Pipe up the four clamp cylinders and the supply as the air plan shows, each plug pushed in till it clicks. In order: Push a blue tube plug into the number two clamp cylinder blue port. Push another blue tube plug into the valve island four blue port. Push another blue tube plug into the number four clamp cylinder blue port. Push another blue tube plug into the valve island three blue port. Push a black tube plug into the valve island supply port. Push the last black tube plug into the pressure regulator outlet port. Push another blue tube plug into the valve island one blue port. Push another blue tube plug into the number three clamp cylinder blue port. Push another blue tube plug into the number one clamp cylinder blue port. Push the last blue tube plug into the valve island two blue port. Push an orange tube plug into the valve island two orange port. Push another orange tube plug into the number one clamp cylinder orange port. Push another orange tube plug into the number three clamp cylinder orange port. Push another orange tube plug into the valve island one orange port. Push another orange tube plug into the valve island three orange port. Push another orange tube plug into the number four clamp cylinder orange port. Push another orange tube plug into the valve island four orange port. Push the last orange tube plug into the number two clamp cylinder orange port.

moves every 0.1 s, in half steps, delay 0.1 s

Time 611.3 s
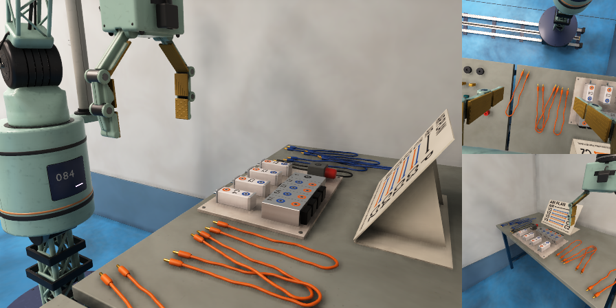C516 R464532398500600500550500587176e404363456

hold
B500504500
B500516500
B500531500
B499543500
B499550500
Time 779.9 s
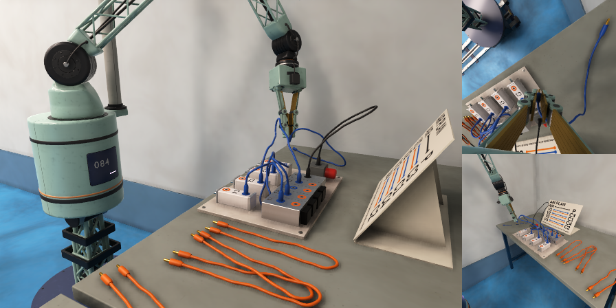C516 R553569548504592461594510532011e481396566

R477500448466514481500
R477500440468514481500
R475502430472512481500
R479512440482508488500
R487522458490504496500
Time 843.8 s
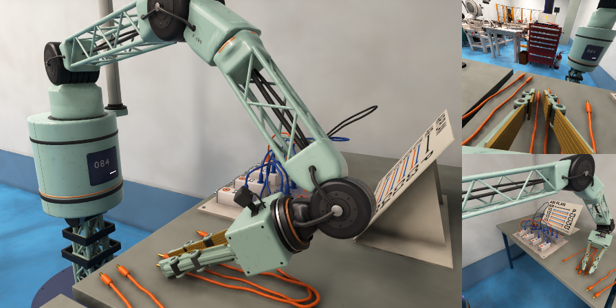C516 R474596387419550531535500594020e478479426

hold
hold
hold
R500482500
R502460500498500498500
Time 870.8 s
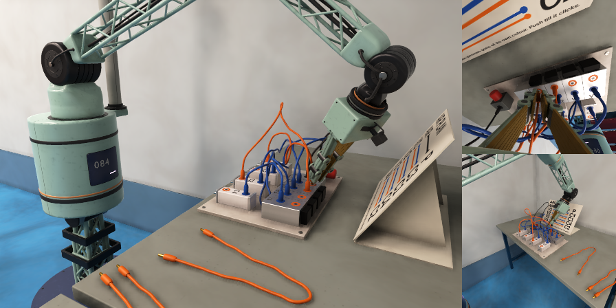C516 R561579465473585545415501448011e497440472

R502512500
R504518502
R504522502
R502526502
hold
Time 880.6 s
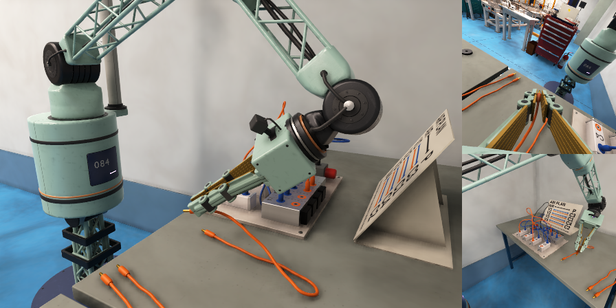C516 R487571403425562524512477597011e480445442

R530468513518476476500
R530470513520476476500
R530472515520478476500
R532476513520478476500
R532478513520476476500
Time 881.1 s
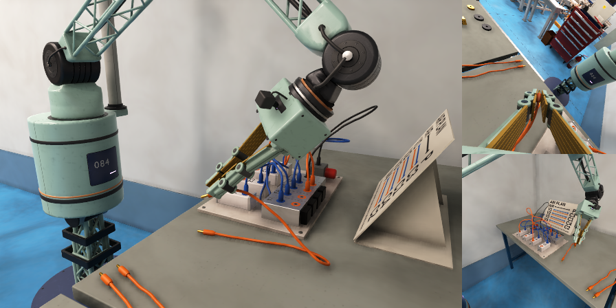C516 R495563407435573520483461590011e477430449

R534482513520476476500
R534486513518478476500
R536490511518478476500
R536492511520476476500
R538496511520476476500
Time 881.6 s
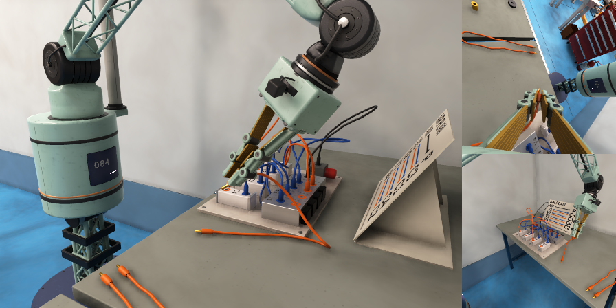C516 R504559411447582520455453575011e474421454

R538498511520478476500
R538498511520478476500
R538498511519476474500
R540500511519476474500
R538502511520478476500
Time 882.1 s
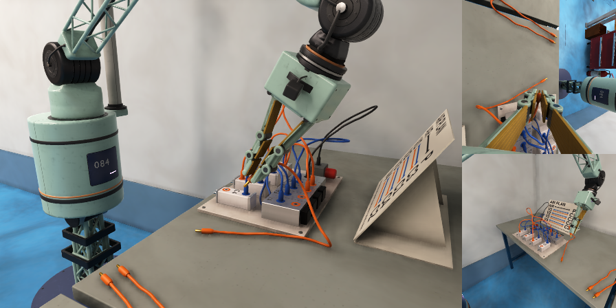C516 R515558414460588524429453553011e472418455

R538502511520478476500
R538502513519478474500
R538502513519478474500
R538504515520476476500
R536506517520476476500
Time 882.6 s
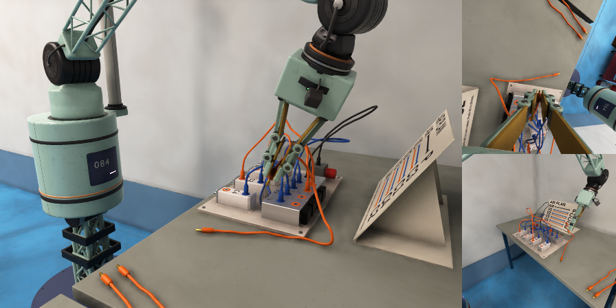C516 R527558418474591533409465524011e471419453

R532506521520478476500
R530506523522478476500
R531506527522478476500
R531508531522478476500
R531510535520478476500
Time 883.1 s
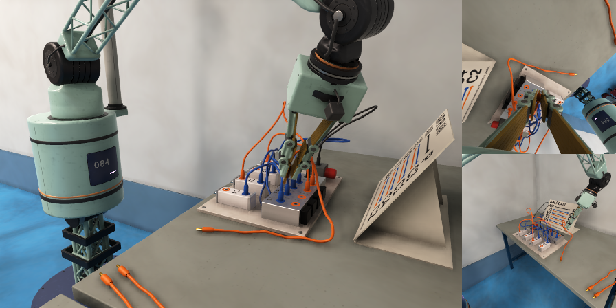C516 R535560423483589543402481499011e472422451

R539516549520478478500
R547522565518482480500
R545534565510490488500
R533544555
R521548536
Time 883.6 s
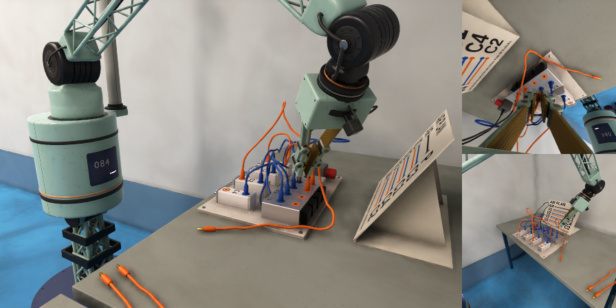C516 R545565438489584553402500480011e477428452

R508540522
R502524508
R500512504
hold
hold
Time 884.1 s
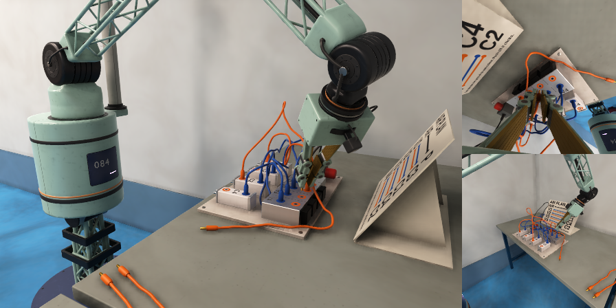C516 R548574443490584554402501480011e481431454

hold
hold
hold
hold
R500512498
R500522496
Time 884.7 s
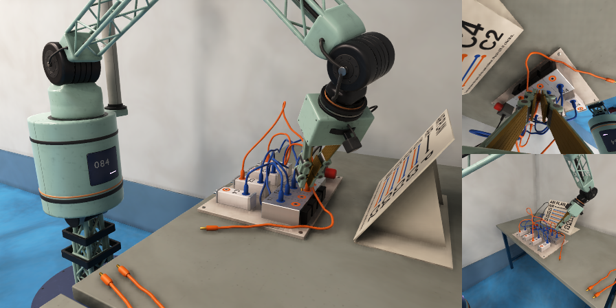C516 R548574443490584553402501480011e481431454

R500528496
R500526498
R500516500
R500508500
hold
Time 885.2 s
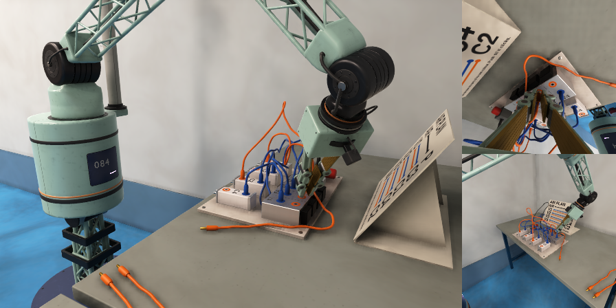C516 R548580443490584554402501480011e482435452

hold
R500510500
R498516500
R498520500
R498522502
R500520502
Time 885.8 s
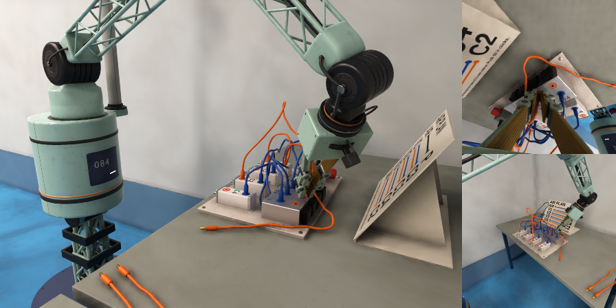C516 R548581443490583554402501480011e483437452

R500514500
hold
hold
R500506500496500500515
R500500500496500500509
R500498500
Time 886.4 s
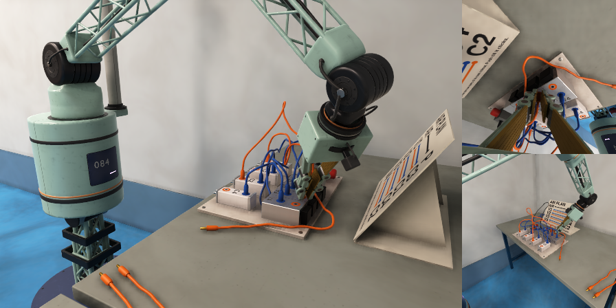C516 R548582443490583555402501480011e483437451

hold
hold
hold
hold
hold
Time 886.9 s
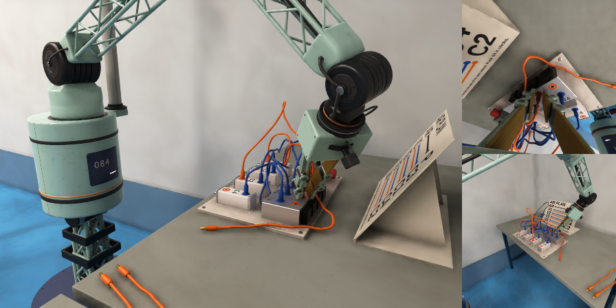C516 R548582443490584553402501480020e483436452

hold
R502484492
R504466480
R505438464
R503424456498502502500
R487442466492512508500
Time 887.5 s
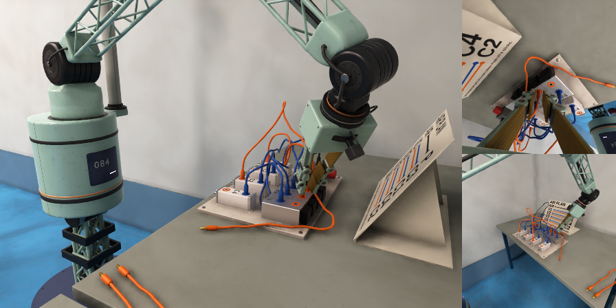C516 R549575438490584553402501480020e481434451

R472474485484522514500
R462494497478526518500
R462494499476526518500
R462496499476524518500
R462498499478524518500
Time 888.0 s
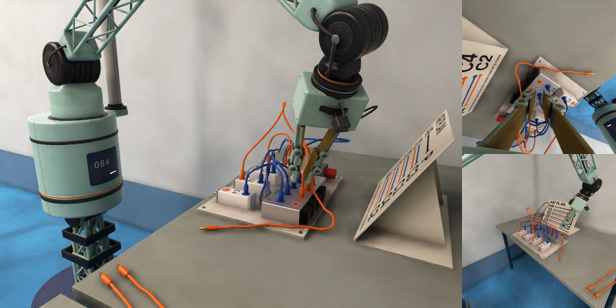C516 R542566434489590543401488501020e475421455

R462496499476526518500
R462496497476526518500
R464496499476524518500
R464498499476524520500
R462498499476524520500
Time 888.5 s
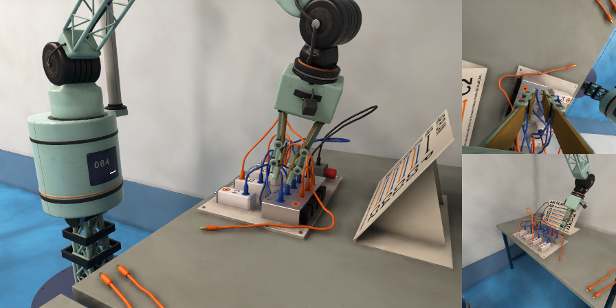C516 R531566433484595528407476529020e471410463

R464500497478524520500
R464498499478524520500
R464498499476526520500
R464500499476526518500
R466502499478524518530
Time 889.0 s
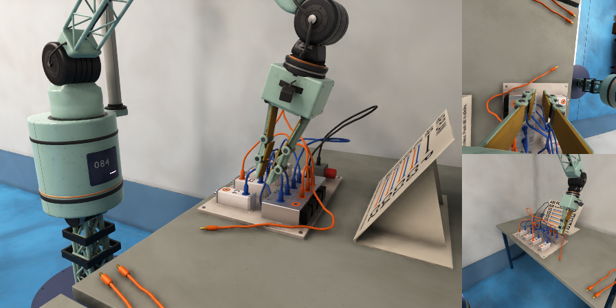C516 R521565432473595514423470556020e471405469

R466500499478524520500
R466500497476526520500
R464502497476526520500
R464502497478524520500
R466502497478524520500
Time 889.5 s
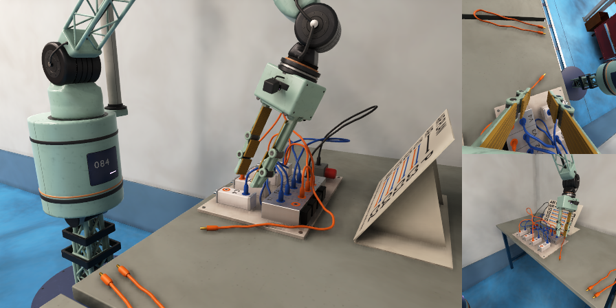C516 R512565431460592503444473578050e473405473

R466502497478526520500
R466502497478526520500
R466502497478526520500
R466502497478524520500
R466504495478524520500
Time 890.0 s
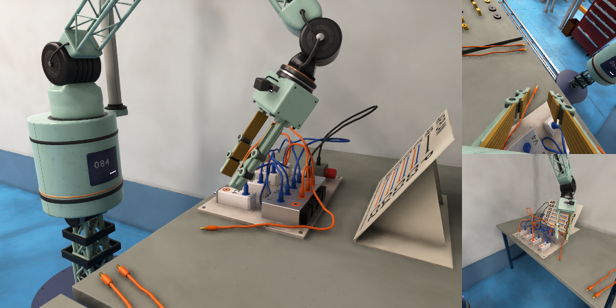C516 R502566430446584497469483594050e477409474

R466512495478526520500
R466524495478524518500
R474550497484518514500
R484570498490512510500
R494568498
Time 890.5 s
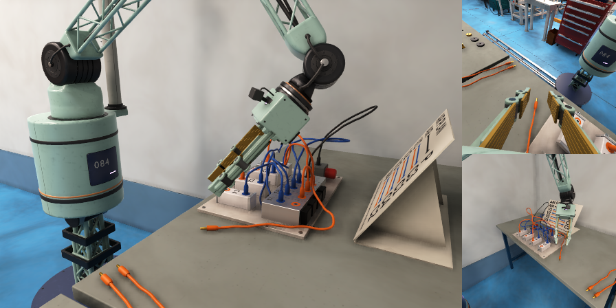C516 R493571429433574496493498600050e483419470

R498548500498500502500
R500524502
R500514502
R500504500
hold
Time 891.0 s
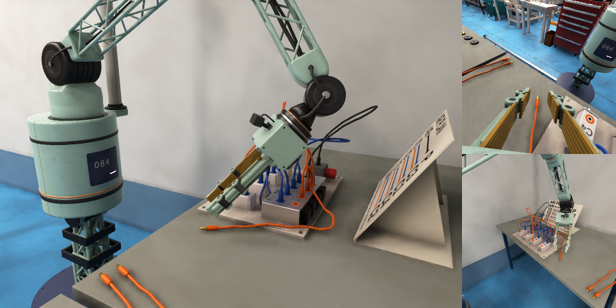C516 R492583429431572496495500600050e489429468

hold
hold
hold
R500520500500500502472
R498538500
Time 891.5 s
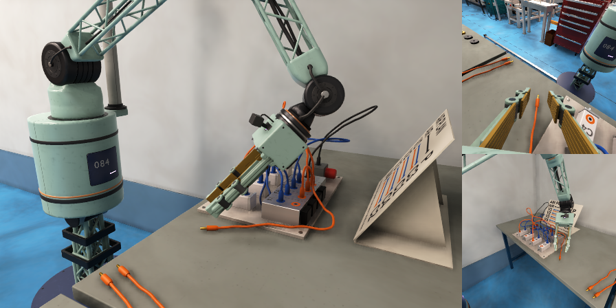C516 R493583429431572496495500600050e488428468

R500546500
R498540502
R500534500
R500526500
R500514500
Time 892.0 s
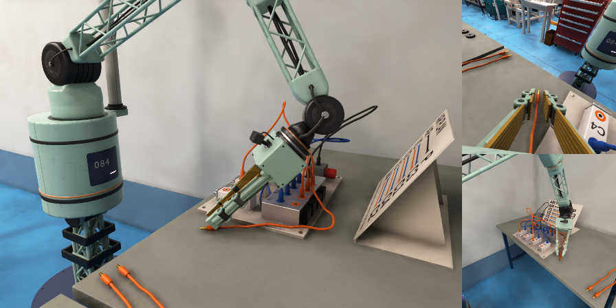C516 R492593429430571496495500600022e492437466

R502508500
hold
hold
hold
R500500500500498500478
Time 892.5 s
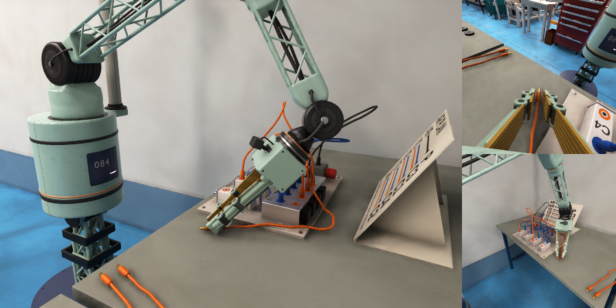C516 R492596429430572496495500600022e493438466

hold
hold
hold
hold
hold
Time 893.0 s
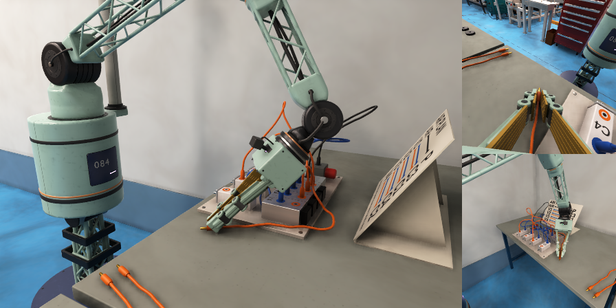C516 R492596429430572496494500600011e493438466

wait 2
R500482500498500498500
R500458500498500496500
R504428502496496490500
R508412502494492486500
R520414504490486480500
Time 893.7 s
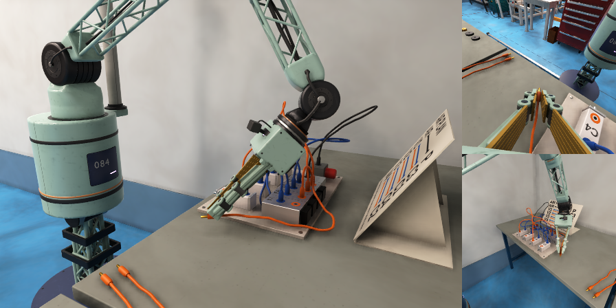C516 R493585429434575492492504600011e489429469

R532432503490480476500
R542450503489478474500
R546460501489478472500
R546464499491478472500
R548464499493478470500
